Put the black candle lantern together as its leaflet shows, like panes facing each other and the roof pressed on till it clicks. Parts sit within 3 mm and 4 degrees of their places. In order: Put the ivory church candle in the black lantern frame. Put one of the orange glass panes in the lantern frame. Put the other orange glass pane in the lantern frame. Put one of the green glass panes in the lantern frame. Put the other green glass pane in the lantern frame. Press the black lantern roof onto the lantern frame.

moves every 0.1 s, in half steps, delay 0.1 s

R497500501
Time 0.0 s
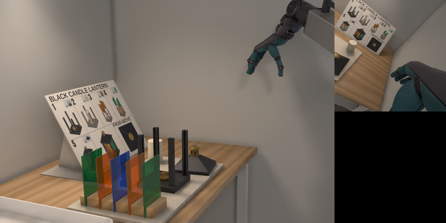C511 R586544622500600500419500558093t515490622i521603619m504605623r487605619l472601598e617503587

hold
Ri501500500r500493502l500498501
Ri502500500m501500500r500464501l501481507
Rm502500500r501442485l504457503
Rm502500500r503439464l509440482
Ri501500500r504462462l509452467
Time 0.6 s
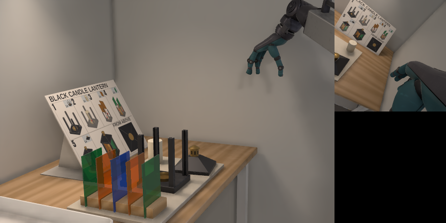C511 R586544622500600500419500558093t515490622i523603619m505605623r487570620l473581605e617503587

Rr503484472
Rl503493484
hold
R489504499t500504500i500497501m500496500r500500497l501499498
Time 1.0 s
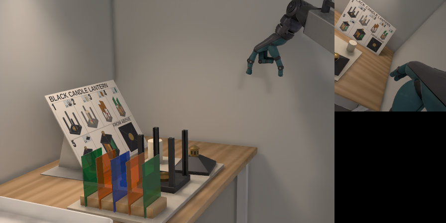C511 R586544622500600500419500558093t515490622i524603619m506605623r491532581l481533573e617503587

R472508497t500507500i500494502m500493500r500500498
R446512492500498500500t500510500i500491503m500490500
R422518489t500505500i500492502m500495500
R407522487500496500500t500505500i500497501m500495500
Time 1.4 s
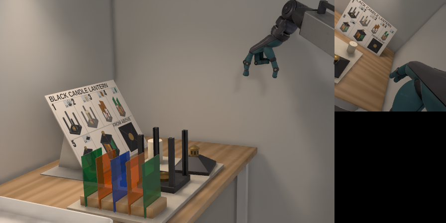C511 R581545621500600500418500558086t515497622i524598621m506598623r491532578l481532571e612504586

R401524486500494500500t500502500i500501500m501500500
R397526485500494500500t500513500i500495501m500493500r500499498l501500498
R397526485500496500500t500501500i500499500m500498500r500500499l501500500
R397524485502496501500t500504500i500498500m500497500l501500500
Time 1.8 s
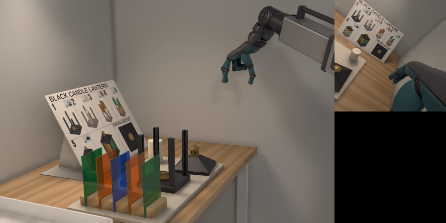C511 R560550618500600500416500555076t515503622i524594622m506594623r492531578l482532571e595508585

R397526485502494501500t500496500i500501500m500501500
R399526486499494502500
R399524486499494502500
R399524486500494500500
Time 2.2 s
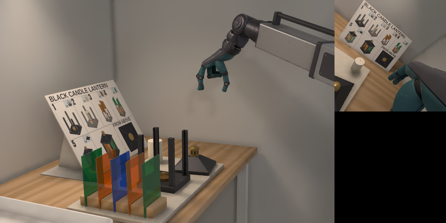C511 R539556615500600500414500552073t515504622i524592622m506592623r492532578l482532570e577512583

R399526486500494500500
R399526486501496503500
R399528486501494503500
R402532485
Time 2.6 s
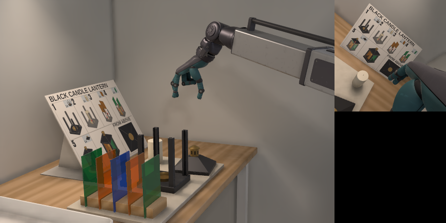C511 R517561612500600500412501548074t515503622i524592622m506592623r492532578l482532570e558517583

R404538486500494500500
R415550489500494500500
R426564491
R454572494501498503500
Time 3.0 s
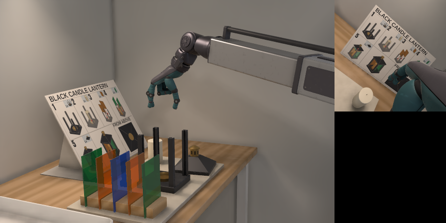C511 R497570609501600500410501544074t515503622i524592622m506592623r492532578l482532570e539524582

R481574497
R498562499
R502544501500498500500
R502524501
